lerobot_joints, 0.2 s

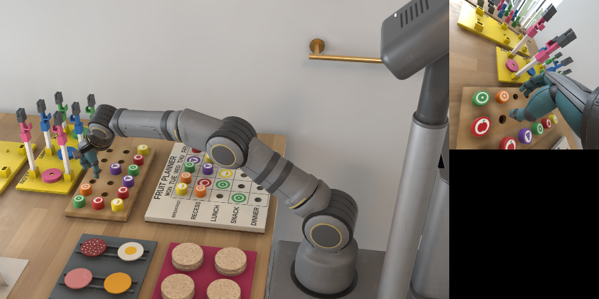R joints 9 49 -8 52 -16 49 39, 659 -184 98, -1 0 -100, 71 -70 -1, 41, tips 13 13 105, 20 66 106, 5 66 105. Torso joints 506. Base. Camera 119 970 984, 14 -82 -56, -99 -16 -1
{"j1.pos": 9.2, "j2.pos": 49.0, "j3.pos": -8.0, "j4.pos": 52.3, "j5.pos": -16.4, "j6.pos": 48.5, "j7.pos": 39.2, "grip.pos": 50, "thumb_x.pos": 12.6, "thumb_y.pos": 12.9, "thumb_z.pos": 104.7, "index_x.pos": 20.0, "index_y.pos": 65.9, "index_z.pos": 105.7, "middle_x.pos": 5.3, "middle_y.pos": 66.3, "middle_z.pos": 105.2, "t1.pos": 506.0, "forward.pos": 0.0, "left.pos": 0.0, "turn_left.pos": 0.0}

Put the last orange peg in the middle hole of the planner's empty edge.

{"j1.pos": 9.1, "j2.pos": 57.6, "j3.pos": -7.9, "j4.pos": 42.4, "j5.pos": -16.1, "j6.pos": 49.6, "j7.pos": 40.1, "grip.pos": 51, "thumb_x.pos": 12.7, "thumb_y.pos": 12.6, "thumb_z.pos": 104.7, "index_x.pos": 20.0, "index_y.pos": 65.9, "index_z.pos": 105.7, "middle_x.pos": 5.2, "middle_y.pos": 66.7, "middle_z.pos": 105.1, "t1.pos": 506.1, "forward.pos": 0.0, "left.pos": 0.1, "turn_left.pos": 0.0}
